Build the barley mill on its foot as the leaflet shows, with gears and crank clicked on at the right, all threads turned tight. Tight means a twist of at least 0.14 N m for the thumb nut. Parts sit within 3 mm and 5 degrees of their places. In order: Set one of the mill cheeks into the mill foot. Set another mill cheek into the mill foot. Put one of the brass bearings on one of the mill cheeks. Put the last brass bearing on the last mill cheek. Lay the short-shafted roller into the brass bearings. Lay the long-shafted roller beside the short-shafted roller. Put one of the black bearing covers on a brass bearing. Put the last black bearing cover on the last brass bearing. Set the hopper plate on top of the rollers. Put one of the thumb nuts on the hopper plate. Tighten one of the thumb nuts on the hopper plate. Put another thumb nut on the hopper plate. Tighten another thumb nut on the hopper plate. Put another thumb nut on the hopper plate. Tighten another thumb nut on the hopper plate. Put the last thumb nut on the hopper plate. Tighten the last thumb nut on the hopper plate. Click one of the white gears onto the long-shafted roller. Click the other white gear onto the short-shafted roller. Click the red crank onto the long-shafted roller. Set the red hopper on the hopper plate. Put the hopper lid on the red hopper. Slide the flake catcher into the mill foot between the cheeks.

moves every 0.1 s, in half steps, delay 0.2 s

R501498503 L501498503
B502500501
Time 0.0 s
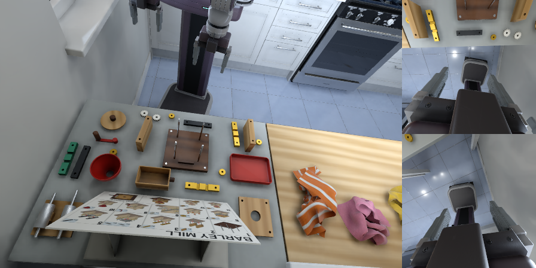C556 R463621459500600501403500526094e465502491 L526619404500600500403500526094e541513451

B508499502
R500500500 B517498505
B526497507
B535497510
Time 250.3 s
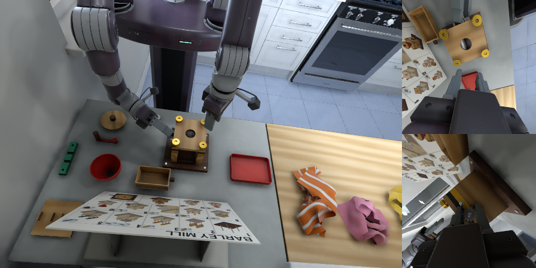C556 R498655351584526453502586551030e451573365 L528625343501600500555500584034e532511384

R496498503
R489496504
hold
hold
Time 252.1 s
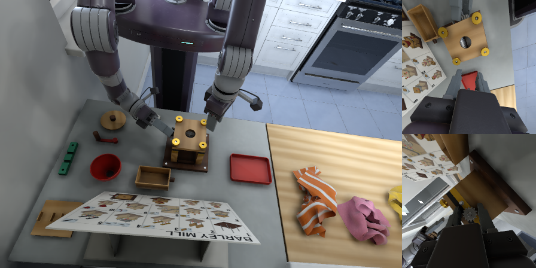C556 R498655351584526453502586551040e450573364 L530625343500600500555500584034e532511384

R460498504
R469498504494498504500
R483498503460488522500
R495500502425476543500
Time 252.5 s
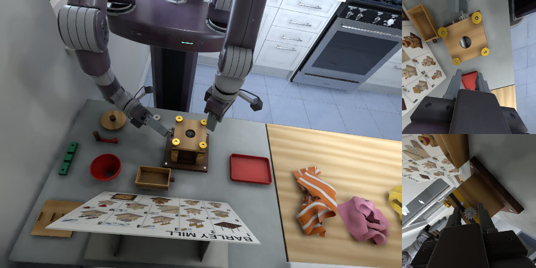C556 R492655351584526453502586551040e443573364 L530625343500600500555500584034e532511384

R500500500408472554500
R501498503405472555500
R499498502405470555500
R499498502404470557500
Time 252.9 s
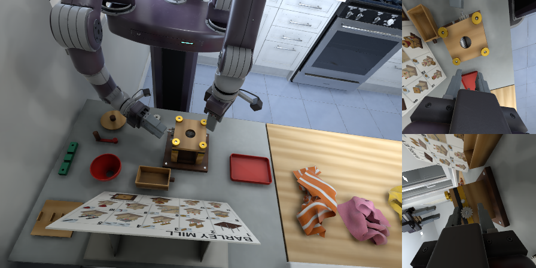C556 R490655351584526453474596507040e440573365 L530625343500600500555500584034e532511384

R500498500405470555500
R501500503410472553500
R498502513444480539500
R495506522479490528500
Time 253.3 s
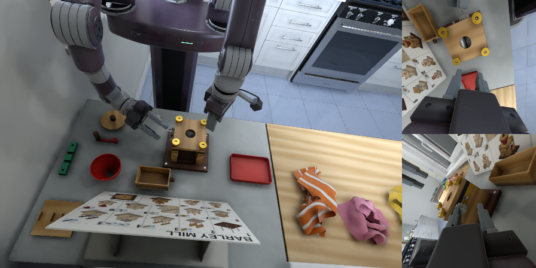C556 R490655351584526453448561440040e440572366 L529625343500600500555500584034e532511384

R493512532497492528500
R492516543499492533511
R491518549500490536500
R491518549502488537500
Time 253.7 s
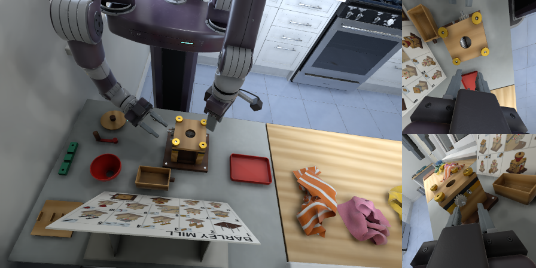C556 R489657355582535455445529422040e440569367 L530625343500600500555500584034e532511384

R489518548503486538500e523466498 Le500500500
R489516548504486536500
R489516548504486536500
R489518548505484534500
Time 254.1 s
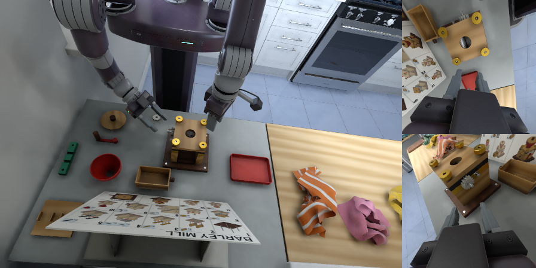C556 R487661365573556462446515417051e444562368 L530625343500600500555500584034e532511384

R488516550505482534500
R487516547506482532500
R489514544506484528500
R490510538506486523500
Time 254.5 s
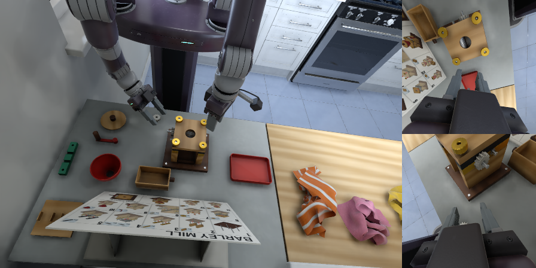C556 R484665375561574472454505412051e451556370 L530625343500600500555500584034e532511384

R492508529506490519500
R494506521503492515500
R495502513503496508500
hold
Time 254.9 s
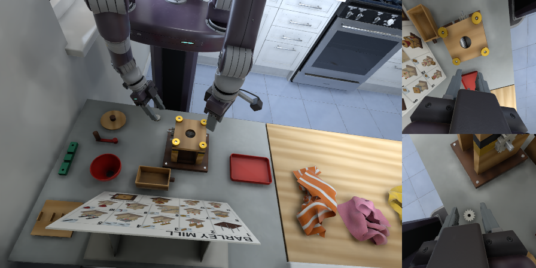C556 R482667383549585481462501407051e458553372 L530625343500600500555500584034e532511384

R499500502500500500500
hold
hold
hold
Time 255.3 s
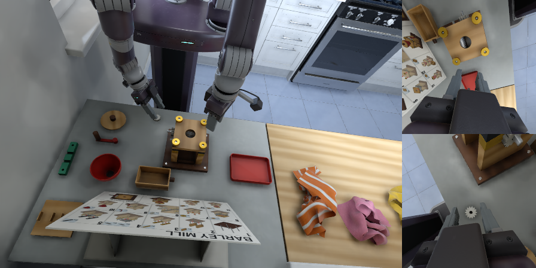C556 R481668385546587483464501407051e460552373 L530625343500600500555500584034e532511384

hold
R500512500
R500526500
R499534502
R499532502499500502500
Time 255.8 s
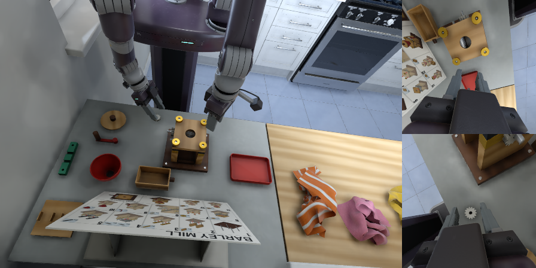C556 R481670384547587483464501407051e460553373 L530625343500600500555500584034e532511384

R499526502
R501518503
R499508502
R499502502
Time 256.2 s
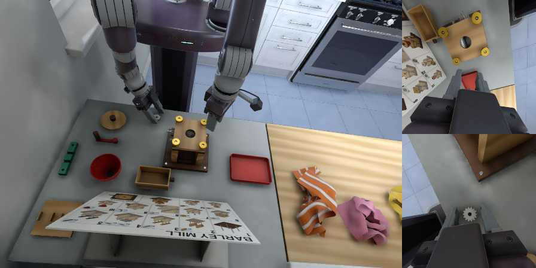C556 R481676384546587483464500407051e461560372 L530625343500600500555500584034e532511384

hold
R499498502498498499460
R499498502498498499460
R500500500500500500470
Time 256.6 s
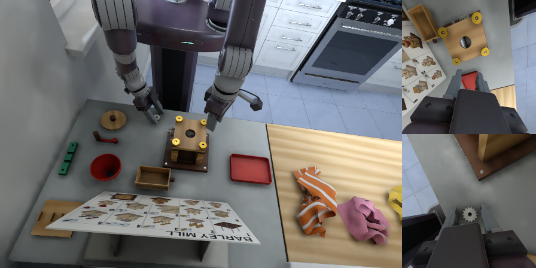C556 R481677385546587483464500407046e461562372 L530625343500600500555500584034e532511384

hold
hold
hold
R502482501
R502468501
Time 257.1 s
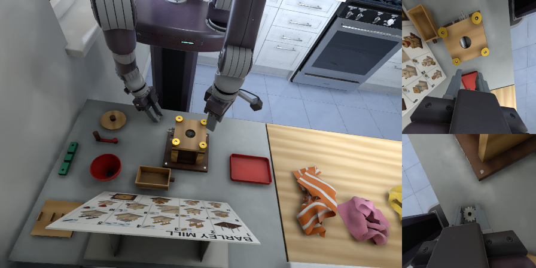C556 R481677384546587483465500406029e461562372 L530625343500600500555500584034e532511384

R499466502
R499472502504506497500
R499484502521540490500
R499494502540576482500
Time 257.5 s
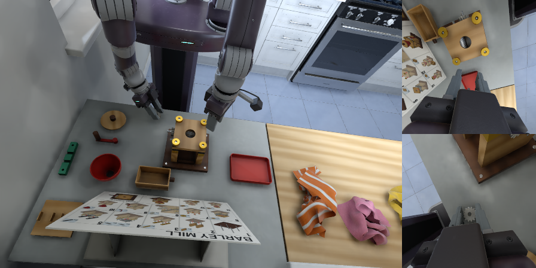C556 R481671384546587483464500407029e461557372 L530625343500600500555500584034e532511384

R499498502551594479500
R501500503554598478500
R501500503553598480500
R499498502551598479500
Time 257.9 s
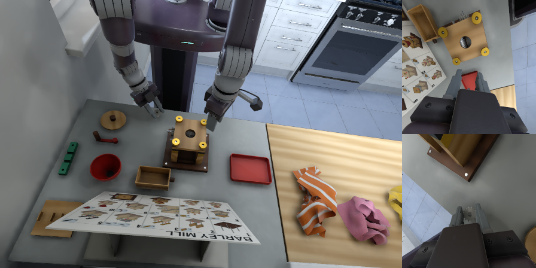C556 R481670384546587483423530443029e461555372 L530625343500600500555500584034e532511384

R499498502551598479500
R500498500549592478500
R502496487529560479500
R502490474505528482500
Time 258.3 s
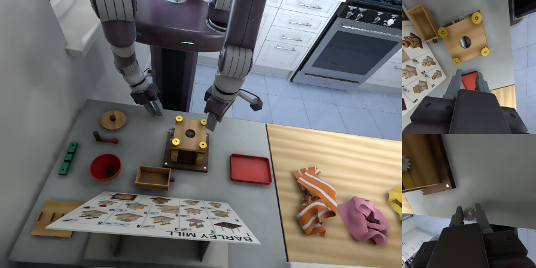C556 R482670384546587482415549519029e461556370 L530625343500600500555500584034e532511384

R504486462492514480500
R504482453488514476500
R505480446485514472500
R506478445484514470500
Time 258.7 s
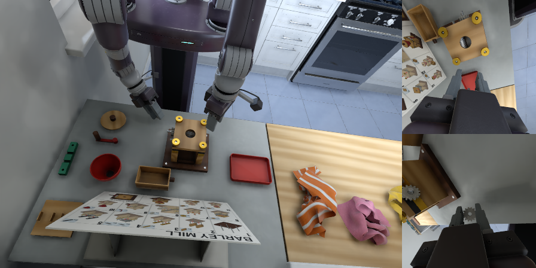C556 R482668378554581475430559540029e457557368 L530625343500600500555500584034e532511384

R506478445485512468500
R504478444485512468500
R504478444487510469500
R505478446488510467500
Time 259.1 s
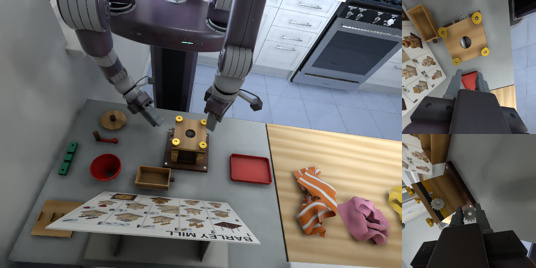C556 R484664366567564462449577539029e447561366 L530625343500600500555500584034e532511384

R504478448488508467500
R505476446486506466500
R507476447489504465500
R511476452490504466500
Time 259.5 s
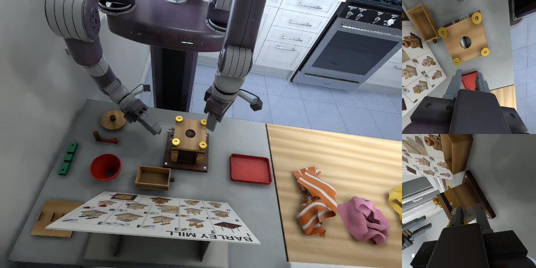C556 R485660354577543453471589535029e440567365 L530625343500600500555500584034e532511384

R519480463490502470500
R526484475491500473500
R525490486494500481500
R521494495496502489500
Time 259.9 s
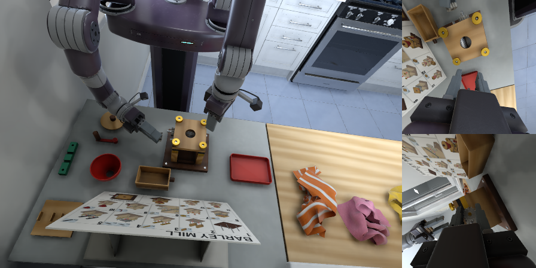C556 R488656345583521449494595529029e438574365 L529625343500600500555500584034e532511384

R512496499
R505498503
hold
hold
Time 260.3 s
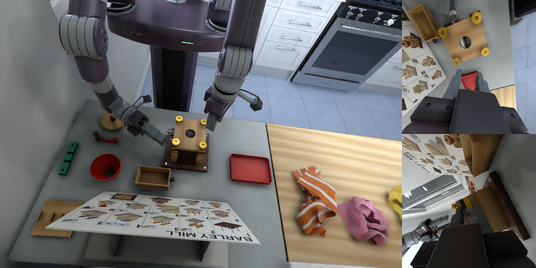C556 R492654343584514448501596527029e442579365 L530625343500600500555500584034e532511384

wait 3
R509498500
R519498498
R525498499
R527498500
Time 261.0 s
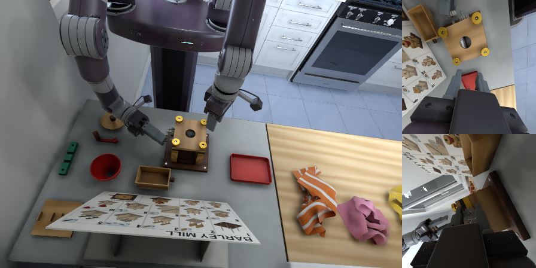C556 R493655343584514448501596527029e443578365 L529625343500600500555500584034e532511384

R525498499
R521498497
R524498497500498500500
R530498493
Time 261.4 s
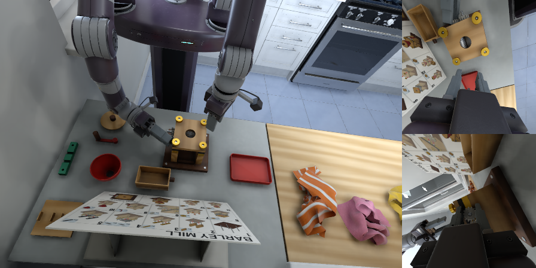C556 R497655342584514448501596527029e448578365 L529625343500600500555500584034e532511384

R530498495
hold
hold
hold
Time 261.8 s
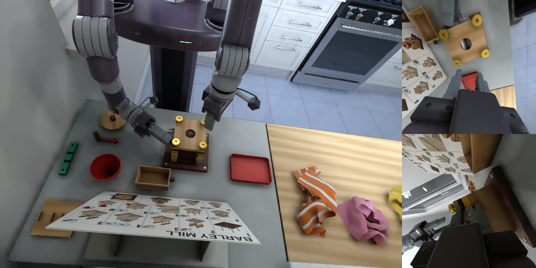C556 R498655342584514447501596527030e450578365 L528624343501600500555500584034e532511384

R516498499 L506500501
R505498503
R496496503
R491496504
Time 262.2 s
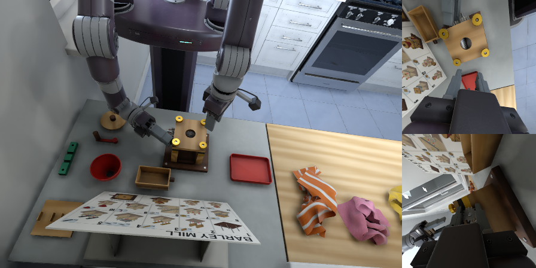C556 R498655342584514448501596527029e450578365 L529625343500600500555500584034e532511384

R491496504
hold
hold
hold
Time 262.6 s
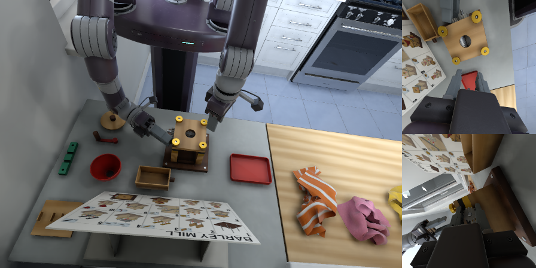C556 R497654342584515448500596527029e448578365 L530625343500600500554500584034e532511384

R501498503
R505498503
R505498503
R504498502500500500511
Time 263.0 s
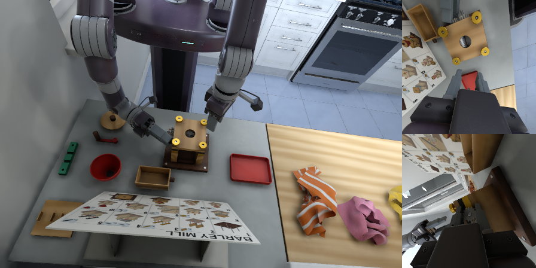C556 R497655342584514448500596527029e448578365 L530625343500600500555500584034e532511384

hold
R501498503
hold
hold
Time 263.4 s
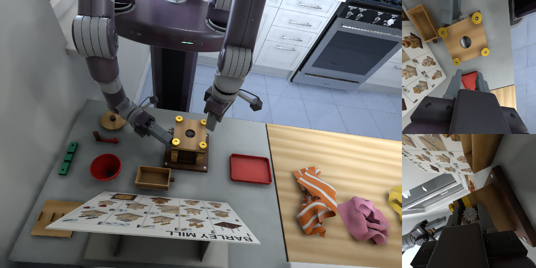C556 R498654342584514448500596527040e449578365 L530625343500600500555500584034e532511384

hold
R481500502499500502500
R464500504497502505500
R460502504492508516500
R463504502487514525500
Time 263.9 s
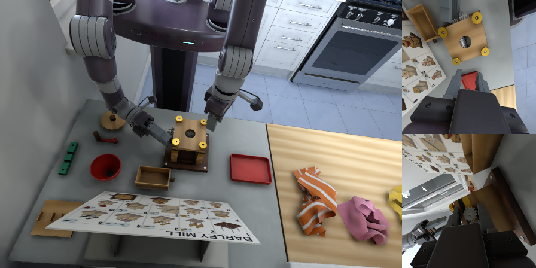C556 R495655343584515448499596527040e447578365 L530625343500600500555500584034e532511384

R466504501487516529500
R467504503489516530500
R467506503491516531500
R465506502490516533496
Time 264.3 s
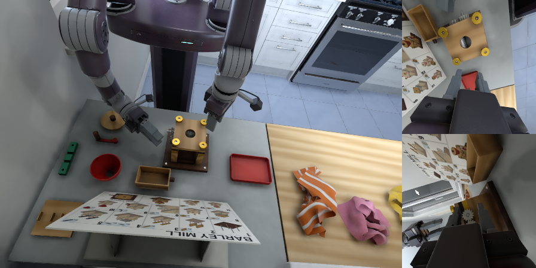C556 R488656343575525439484597520040e443575365 L530625343500600500555500584034e532511384

R464506504492516534500
R464506504493516532500e517486497 Le500500500
R466508505494514533500
R466508505496514534500
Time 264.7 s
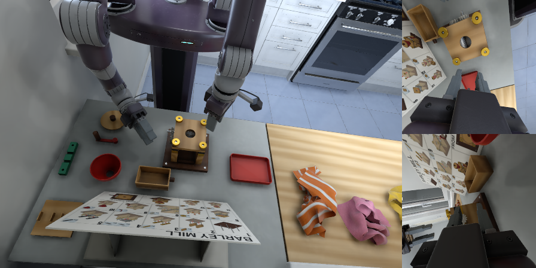C556 R480657343560536429464592516036e445570366 L530625343500600500555500584034e532511384

R463506506498514535500
R463506506498514535500
R465506507498514535500
R465506507501514534500
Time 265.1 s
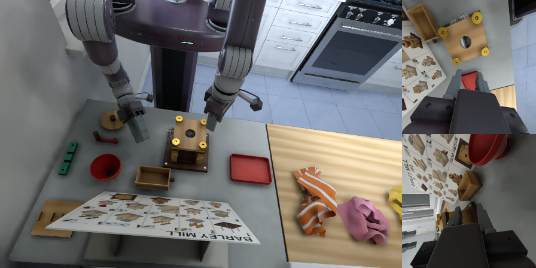C556 R472659344543547423444581518036e449567366 L530625343500600500555500584034e532511384

R464506509503514533500
R462506508505514534500
R462506508507512535500
R464506509510512534500
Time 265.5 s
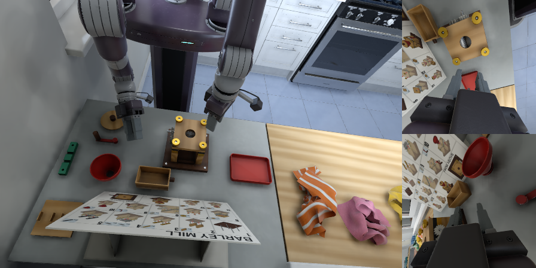C556 R465661346523556421427564524036e455564368 L530625343500600500555500584034e532511384

R464506509510514534500
R464506509512514533500
R464506509514512534500
R463504511515512532500
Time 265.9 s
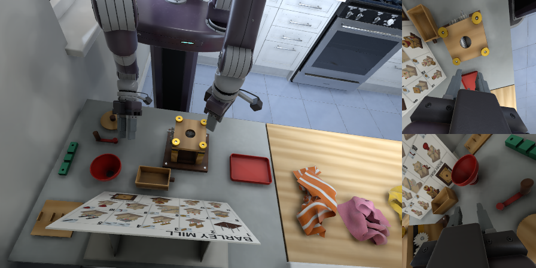C556 R457662347501564423416543534036e462561369 L530625343500600500555500584034e532511384

R463504511519512530500
R465504511520512528500
R472504511516510522500
R478504509514508516500
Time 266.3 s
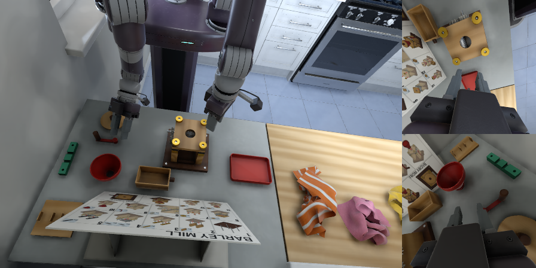C556 R449663349480571432412518545036e467557371 L530625343500600500555500584034e532511384

R480502508513508513500
R483502507512506513500
R488500505507504508500
hold
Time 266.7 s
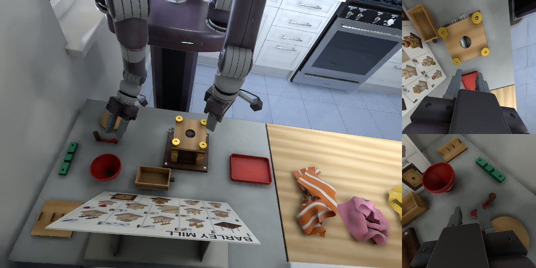C556 R444664351467574441414502551036e469554371 L530625343500600500555500584034e532511384

hold
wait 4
R499514502
R499528502
R499536502
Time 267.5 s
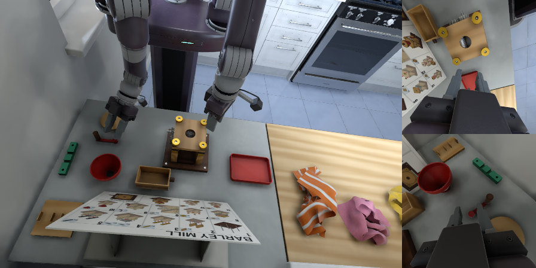C556 R443664351465574443414499552036e469554370 L530625343500600500555500584034e532511384

R499538502
R498530504
R498520504
hold
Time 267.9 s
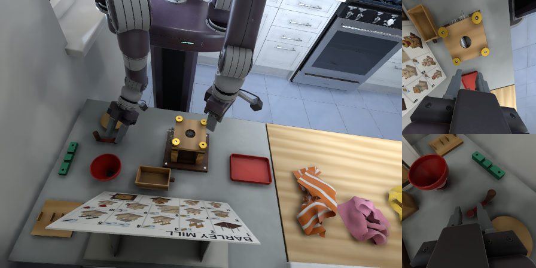C556 R443671351465574443414499552036e469561370 L530625343500600500555500584034e532511384

R501502503
hold
R500498500500500500464
hold
